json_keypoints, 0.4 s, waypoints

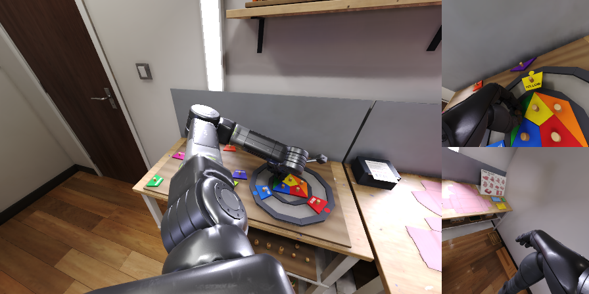R 312 -385 553, 0 0 -100, 100 0 0, 96, tips 15 -12 123, 21 106 124, 4 106 125, -13 107 122, -28 104 102. L 348 529 49, 6 2 -100, -14 -99 -3, 5, tips 14 -37 125, 24 -56 126, 7 -56 125, -10 -41 63, -21 -39 57. Base. Head 79 36. Camera 32 87 582, 12 80 -59, 98 -19 -5
{"right": {"points": [311.4, -385.1, 672.6, 253.9, -385.1, 552.3, 369.9, -385.1, 552.8], "thumb": [14.9, -12.0, 123.1], "index": [21.1, 105.6, 124.2], "middle": [3.9, 106.3, 125.3], "ring": [-12.6, 106.7, 121.6], "little": [-28.2, 104.3, 102.2]}, "left": {"points": [340.1, 526.8, 168.3, 346.0, 517.1, 48.2, 349.4, 541.4, 48.9], "thumb": [14.2, -36.5, 124.5], "index": [24.1, -56.3, 126.0], "middle": [6.5, -55.9, 125.3], "ring": [-9.7, -40.5, 62.7], "little": [-21.3, -39.3, 56.9]}, "base": [0.0, 0.0, 0.000], "head": [1.381, 0.622]}

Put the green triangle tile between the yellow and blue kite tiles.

{"right": {"points": [312.9, -385.7, 671.9, 255.3, -385.7, 551.7, 371.3, -385.7, 552.1]}, "left": {"points": [333.7, 532.6, 164.6, 340.2, 522.7, 44.7, 342.9, 545.7, 45.1], "thumb": [14.3, -36.7, 124.5], "index": [24.1, -56.6, 126.0], "middle": [6.5, -56.0, 125.3], "ring": [-9.8, -40.6, 62.4], "little": [-21.0, -39.2, 57.3]}, "base": [0.0, -0.1, -0.001]}
